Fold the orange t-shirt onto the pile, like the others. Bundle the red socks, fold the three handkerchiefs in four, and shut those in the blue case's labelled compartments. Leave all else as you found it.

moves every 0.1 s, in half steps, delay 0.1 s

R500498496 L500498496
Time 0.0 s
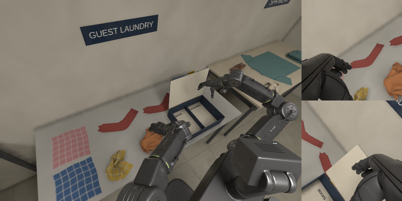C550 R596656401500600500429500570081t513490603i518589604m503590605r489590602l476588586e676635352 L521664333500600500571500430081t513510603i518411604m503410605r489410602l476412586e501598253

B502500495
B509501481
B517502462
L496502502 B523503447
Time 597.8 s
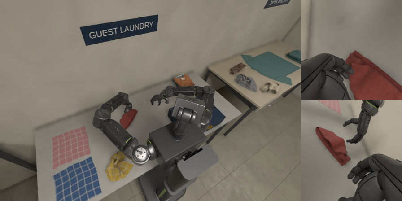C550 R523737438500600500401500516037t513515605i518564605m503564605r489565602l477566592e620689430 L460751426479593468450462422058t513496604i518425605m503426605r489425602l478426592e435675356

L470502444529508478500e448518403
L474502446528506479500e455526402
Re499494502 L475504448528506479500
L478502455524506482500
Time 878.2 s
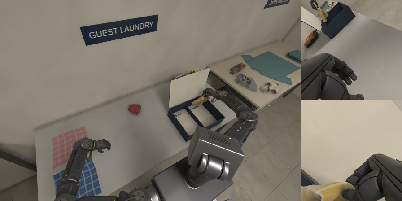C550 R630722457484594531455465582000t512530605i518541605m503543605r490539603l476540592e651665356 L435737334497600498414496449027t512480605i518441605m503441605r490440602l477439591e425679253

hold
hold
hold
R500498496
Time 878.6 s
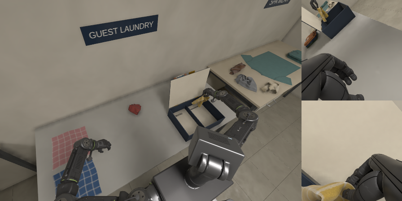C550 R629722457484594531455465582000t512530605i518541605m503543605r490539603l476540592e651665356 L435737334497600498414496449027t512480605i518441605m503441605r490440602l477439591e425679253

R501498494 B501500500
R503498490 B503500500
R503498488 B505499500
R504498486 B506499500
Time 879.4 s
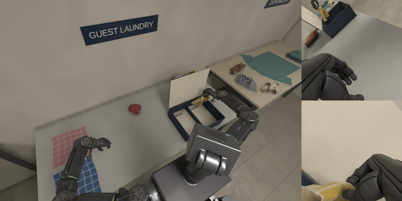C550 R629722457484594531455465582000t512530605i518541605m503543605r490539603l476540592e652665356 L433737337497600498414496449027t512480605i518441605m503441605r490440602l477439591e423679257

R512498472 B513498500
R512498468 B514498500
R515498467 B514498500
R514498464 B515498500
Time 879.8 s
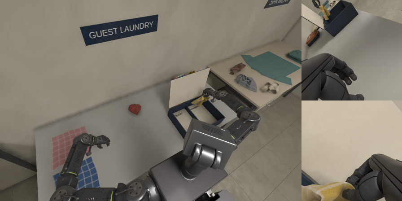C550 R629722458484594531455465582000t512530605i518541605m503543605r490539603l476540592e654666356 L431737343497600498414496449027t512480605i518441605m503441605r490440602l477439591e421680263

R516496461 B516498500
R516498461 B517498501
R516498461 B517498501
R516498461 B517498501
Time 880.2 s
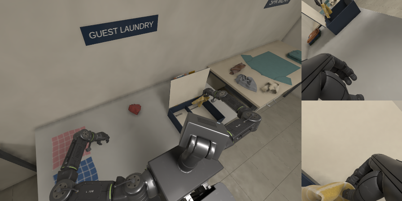C550 R629722458484594531455465582000t512530605i518541605m503543605r490539603l476540592e655666356 L429737348497600498414496449027t512480605i518441605m503441605r490440602l477439591e419679267

R517498459 B517498500
R515498458 B517498500
R515496458499502502500 B517498500
R516498461 B517498501
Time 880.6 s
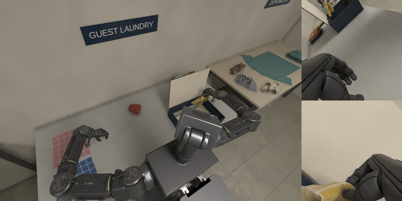C550 R629722458484594531455465582000t512530605i518541605m503543605r490539603l476540592e655666356 L426737355497600498414496449027t512480605i518441605m503441605r490440602l477439591e416679274

R516498461 B516498501
R515498462 B516498500
R515498462 B515498500
R515498467 B514498500
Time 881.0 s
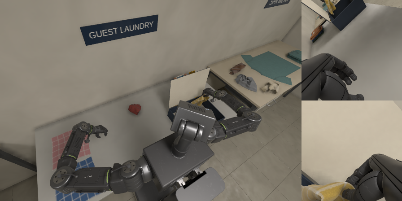C550 R629722458484594531455465583000t512530605i518541605m503543605r490539603l476540592e655666356 L423737362497600498414496448027t512480605i518441605m503441605r490440602l477439591e413679282

R512498468 B513498501
R513498470 B512499500
R510498471 B511499500
R510498476 B510499500
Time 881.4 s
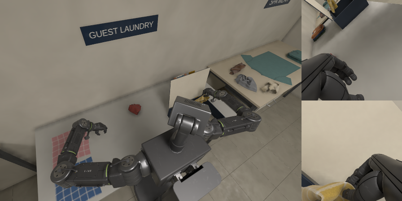C550 R630722458484594531455465582000t512530605i518541605m503543605r490539603l476540592e654666355 L421737367497600498414496448027t512480605i518441605m503441605r490440602l477439591e411679286

R508498479 B509499501
R507498481 B507499500
R505498484 B505499500
R505498487 B504499500
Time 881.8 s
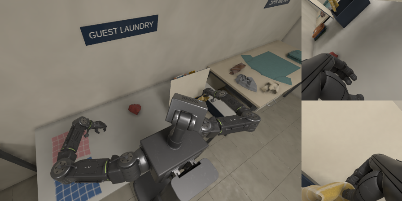C550 R629722458484594530455465582000t512530605i518541605m503543605r490539603l476540592e653666356 L420737369497600498415496448027t512480605i518441605m503441605r490440602l477439591e410679289

hold
hold
R499498497
hold
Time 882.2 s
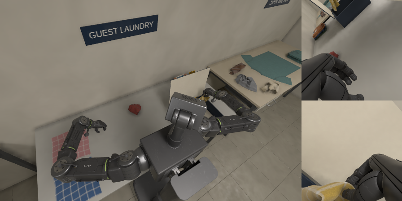C550 R630722457483594530455465582000t512530605i518541605m503543605r490539603l476540592e653666355 L420737370497600498415496448027t512480605i518441605m503441605r490440602l477439591e410679290

hold
hold
hold
hold
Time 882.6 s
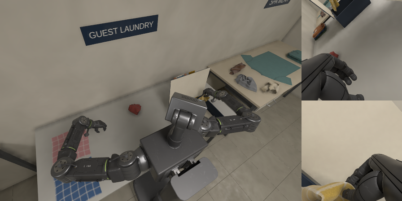C550 R630722457483594530455465582000t512530605i518541605m503543605r490539603l476540592e653666355 L420737370497600498415496448027t512480605i518441605m503441605r490440602l477439591e410680290

hold
hold
hold
hold
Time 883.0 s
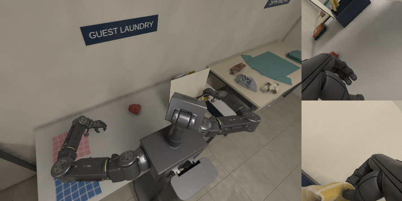C550 R630722457483594530455465582000t512530605i518541605m503543605r490539603l476540592e653666355 L420737370497600498415496448027t512480605i518441605m503441605r490440602l477439591e410680290

hold
hold
hold
R507504483497500498500
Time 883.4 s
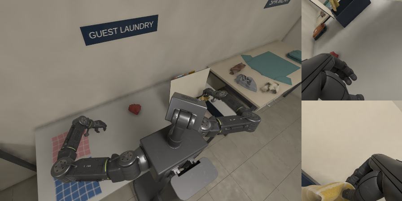C550 R630722457483594530455465582000t512530605i518541605m503543605r490539603l476540592e653666355 L420737370497600498415496448027t512480605i518441605m503441605r490440602l477439591e410680290

R516510468493500496500
R525516452488500493500
R530520444483500490500
R533524438481500489500
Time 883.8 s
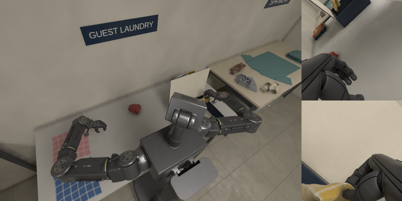C550 R632724453485595527455469584000t512530605i518541605m503543605r490539603l476540592e654665353 L420737370497600498415496448027t512480605i518441605m503441605r490440602l477439591e410680290

R534526437479498488500
R534528437480498491500
R535530439480500491500
R531534442484500491500
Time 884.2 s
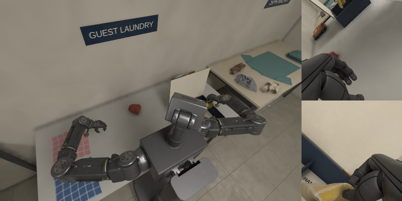C550 R639729441492599514452484586000t512530605i518541605m503543605r490539603l476540592e654661347 L420737370497600498415496448027t512480605i518441605m503441605r490440602l477439591e410680290

R529536445484500491500
R528538447486500492500
R526540451486500492500
R524540454486500492500
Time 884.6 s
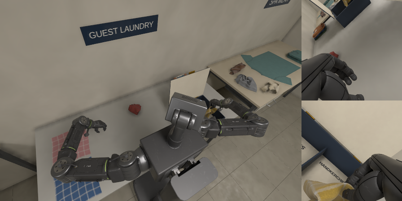C550 R643735432497600506452493587000t512530605i518541605m503543605r490539603l476540592e654660344 L420737370497600498415496448027t512480605i518441605m503441605r490440602l477439591e410680290

R521540459486500492500
R516540472488500493500
R509540484491500495500
R501538498493500496500
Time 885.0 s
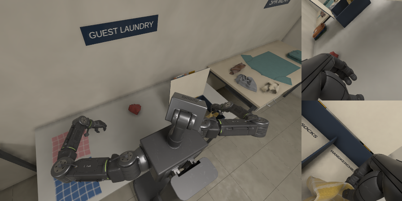C550 R647742425501600498452502588000t512530605i518541605m503543605r490539603l476540592e654659344 L420737370497600498415496448027t512480605i518441605m503441605r490440602l477439591e410680290

R492536509495500497500
R487532518495500497500
R482530527495500497500
R482528531
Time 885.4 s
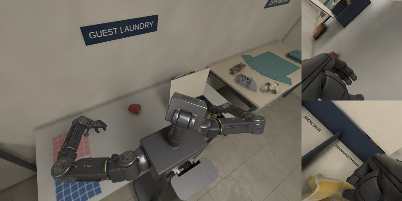C550 R647749426503600494452507588000t512530605i518541605m503543605r490539603l476540592e654661349 L420737370497600498415496448027t512480605i518441605m503441605r490440602l477439591e410680290

R480524535498500496500
R479524536498500496500
R479522536497500498500
R479524536497500498500
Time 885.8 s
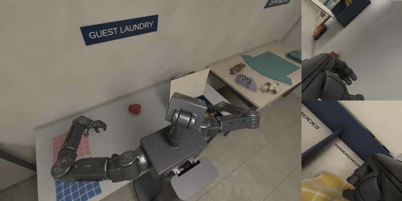C550 R643755433505599491452510587000t512530605i518541605m503543605r490539603l476540592e652663361 L420737370497600498415496448027t512480605i518441605m503441605r490440602l477439591e410680290

R477522535497500498500
R479524536498500496500
R478522538
R478524538498500499500
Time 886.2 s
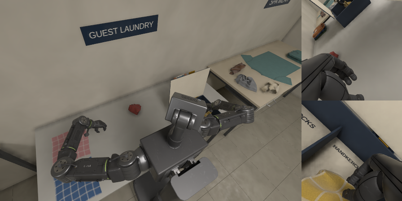C550 R640759439506599489452513587000t512530605i518541605m503543605r490539603l476540592e650664368 L420737370497600498415496448027t512480605i518441605m503441605r490440602l477439591e410680290

R477524535498500499500
R480522535497500498500
R481520533
R483518529499500497500
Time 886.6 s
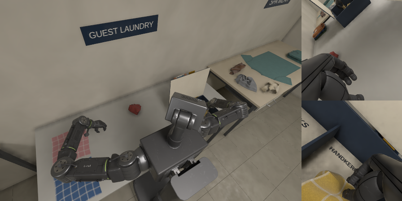C550 R636764446506599487452515587000t512530605i518541605m503543605r490539603l476540592e645667379 L420737370497600498415496448027t512480605i518441605m503441605r490440602l477439591e410679290

R484516523
R490510513
hold
hold
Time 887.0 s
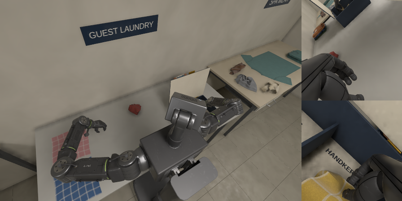C550 R633766450507599486452515587000t512530605i518541605m503543605r490539603l476540592e642668384 L420737370497600498415496448027t512480605i518441605m503441605r490440602l477439591e410679290

hold
hold
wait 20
R495500504503500502500t502512496i499495498m500498499r500501500l500501500e497502505
R494500510507500504500t501504498i500504500m500505500r499508501l498507501e495504509
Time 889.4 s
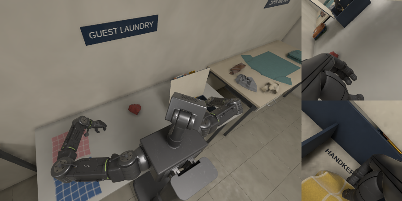C550 R633766450507599487453515587000t512530605i518541605m503543605r490539603l476540592e642668384 L420737370497600498415496448027t512480605i518441605m503441605r490440602l477439591e410680290

R492500514510500506500t501492500i500515501m500514500r499521502l498518501e495504509
R492498514512500507500t501486500i500520500m500517500r500520500l501522500e496504507
R492498514514500508500t501485501i499518500m500515500l502517499e495504504
R492498514517500507500t500491500r501508498l502508499
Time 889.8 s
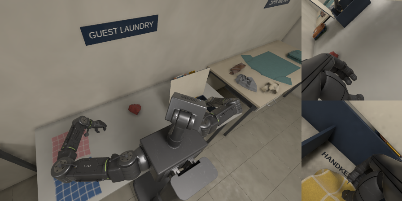C550 R632767453504600492452509587016t513525604i518553606m503554605r489555604l475555593e642669385 L420737370497600498415496448027t512480605i518441605m503441605r490440602l477439591e410680290

R493498512517500507500i500504500l501504499e526584432 Le501500503
R493500508514500508500e507510488
R493498505509500508500e518582437
Re508568449
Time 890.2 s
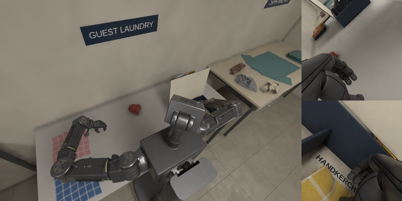C550 R630767456500600501452499588034t513516604i518563606m503562605r490563602l477564591e643673382 L420737370497600498414496448027t512480605i518441605m503441605r490440602l477439591e409679289

Re512568444
Re514570444
R501498498e514570444
Re514570444
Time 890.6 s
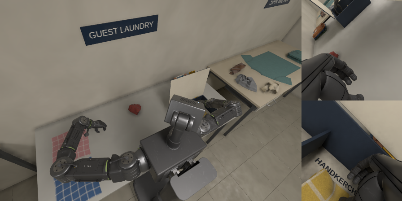C550 R630767456499600501452498588034t513516604i518563606m503562605r490563602l477565591e643672383 L420737370497600498415496448027t512480605i518441605m503441605r490440602l477439591e409679290

Re514570444
hold
hold
R499488497 L510500510501496498500t500502500i500498500m500498500r500498500l500498500
R500478496502500501500 L520502525502492497500t500508500i500492500m500492500r500492500l500494500
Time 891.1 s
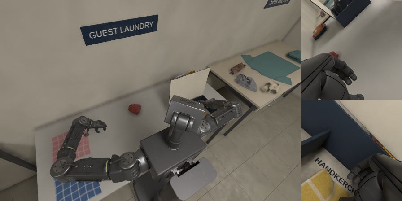C550 R630767456499600503452497588034t513516604i518563606m503562605r490563602l477565591e643673382 L420737370497600498415496448027t512480605i518441605m503441605r490440602l477439591e409680290

R502470492 L530504540505486496500t500513500i500487500m500487500r500487500l500487500
R502466492 L535504548505482496500t500517500i500483500m500483500r500484500l500484499
R502462492502500501500 L541504554506480494500t500519500i500482500m500482500r500482500l500484496
R502458492 L543506557506480494500t500519499i500485500m500482500r500483500l500486494
